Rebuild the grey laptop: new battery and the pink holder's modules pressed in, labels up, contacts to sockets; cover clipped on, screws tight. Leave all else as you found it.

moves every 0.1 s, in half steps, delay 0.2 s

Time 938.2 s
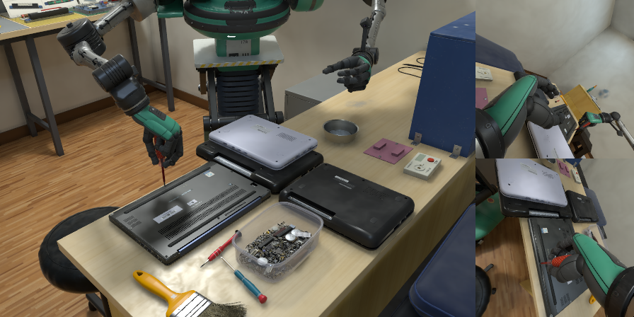C531 R455624454485599495599515503010t515532624i524558625m506556625r490543556l478542551e398575525 L558595509410500456456500590042t515482624i523425626m506425625r490460566l479461560e615562624

R500506500500508500500
R498506499500522500500
R498504499502538501500
R498504499502552501500
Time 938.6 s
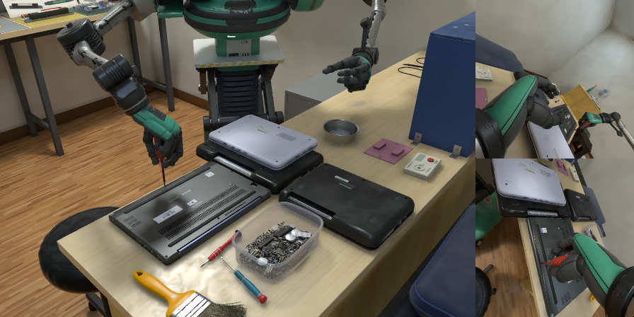C531 R455624454485599495599515498010t515532624i524558625m506555625r490543556l478542551e397575525 L558594509410500456456500590042t515482624i523425626m506425625r490460566l479461560e615562624

R498506499500568500500
R497506500500580500500
R496504499500586500500
R496504499501586498500
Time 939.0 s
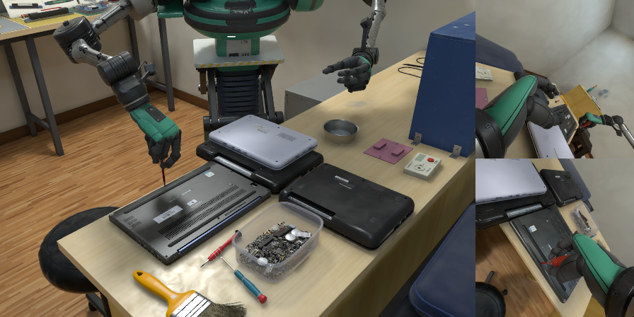C531 R454624454484599502590516458010t515532624i524558625m506556625r490543556l478542551e394575529 L558594509410500456456500590042t515482624i523425626m506425625r490460566l479461560e615562624

R497506500501578498500
R497506500500566500500
R500504500500544500500
R500504500500522500500
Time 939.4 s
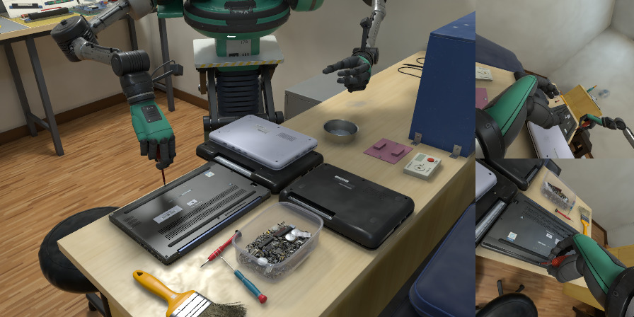C531 R454624454488599511552515416010t515532624i524558625m506556625r490543556l478542551e391575532 L558594509410500456456500590042t515482624i523425626m506425625r490460566l479461560e615562624

hold
hold
R502504501502502501500
R499506502502514501500
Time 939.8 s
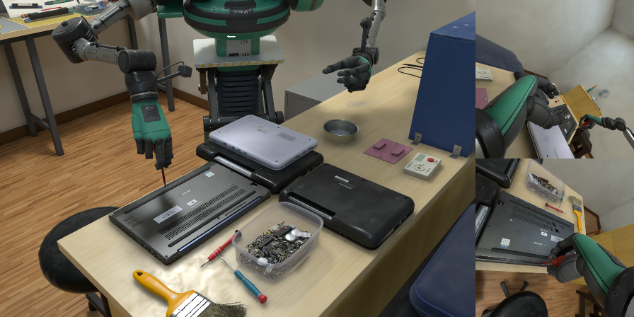C531 R454624454490599512539515409010t515532624i524558625m506556625r490543556l478542551e391576532 L558594509410500456456500590042t515482624i523425626m506425625r490460566l479461560e615562624

R499504502500528500500
R499504502500544500500
R499506502500558500500
R497506503500574500500
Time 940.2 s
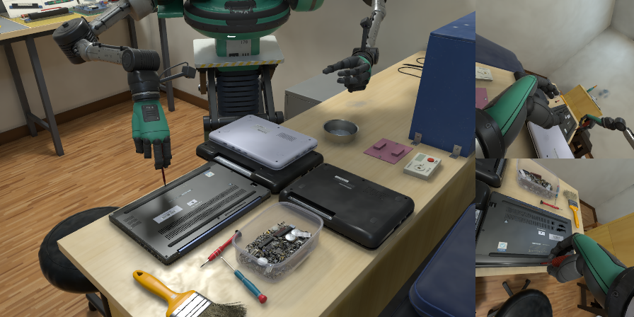C531 R454624454491599513526515405010t515532624i524558625m506556625r490543556l478542551e392576532 L558594509410500456456500590042t515482624i523425626m506425625r490460566l479461560e615562624

R497504503502586501500
R497504503502590501500
R497504503502586501500
R499506504500572500500
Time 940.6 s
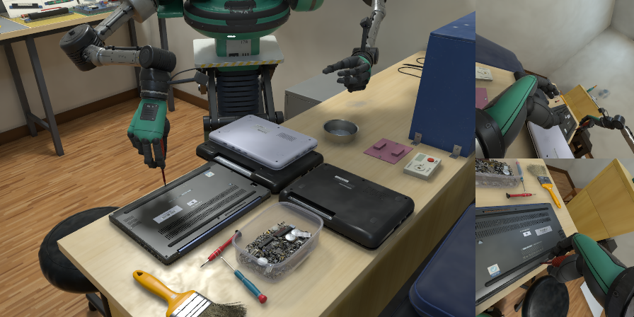C531 R453624454500599516473515405010t515532624i524558625m506556625r490543556l478542551e396580529 L558594509410500456456500590042t515482624i523425626m506425625r490460566l479461560e615562624

R497506503500556500500
R499504502502532501500
hold
hold
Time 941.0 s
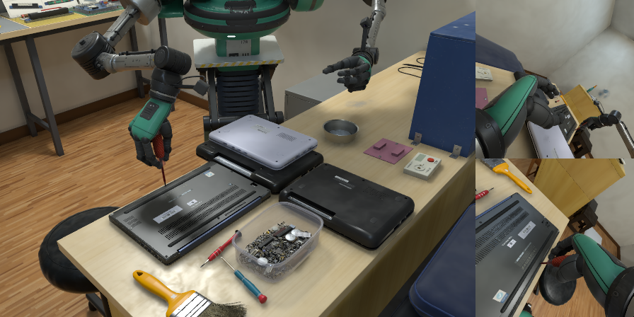C531 R453624455507599514432515428010t515532624i524558625m506556625r490543556l478542551e404585525 L558594509410500456456500590042t515482624i523425626m506425625r490460566l479461560e615562624

hold
R499496502
R500490500500494500500
R501488498500456500500
R503494500500416500500
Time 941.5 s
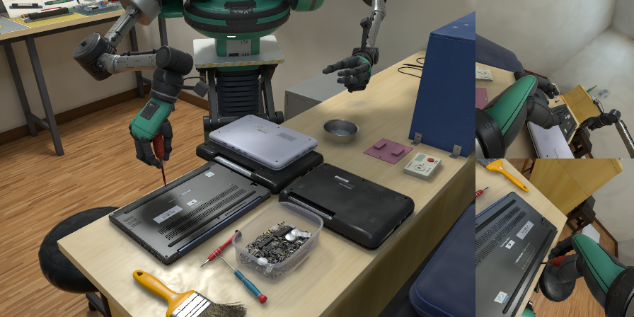C531 R453624455507599515431515429010t515532624i524558625m506556625r490543556l478542551e406585524 L558595509410500456456500590042t515482624i523425626m506425625r490460566l479461560e615562624

R502498501500396500500e441466532
R503500500500392500500
R503498500501390498500
R504500501501390498500
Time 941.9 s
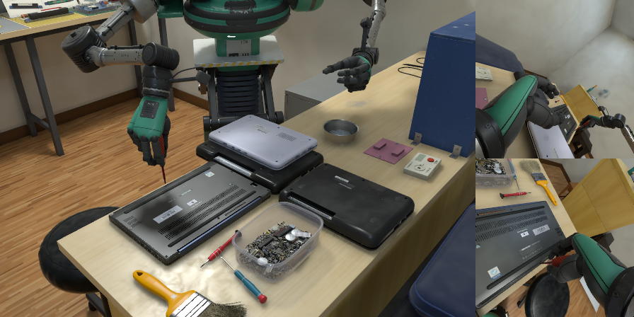C531 R453623455497599517483516403010t515532624i524558625m506556625r490543556l478542551e398581528 L558594509410500456456500590042t515482624i523425626m506425625r490460566l479461560e615562624

R504498501500392497500
R504498501500392497500
R503498500498392499500
R504498501498390499500
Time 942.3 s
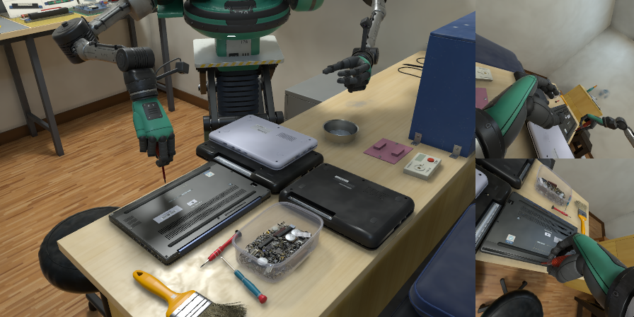C531 R454623455486598511557517419010t515532624i524558625m506556625r490543556l478542551e391576532 L558595508410500456456500590042t515482624i523425626m506425625r490460566l479461560e615562624

R504498501500390500500
R503498503500392500500
R502498504500392500500
R502498504500392500500
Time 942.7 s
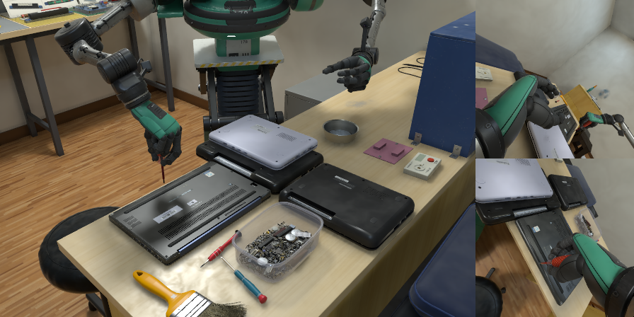C531 R454623454482598498597518484010t515532624i524558625m506556625r490543556l478542551e395576528 L558594508410500456456500590042t515482624i523425626m506425625r490460566l479461560e615562624

R500500503502392501500
R499502504502392501500e553482453
R497500503500390503500
R496500502499398502500
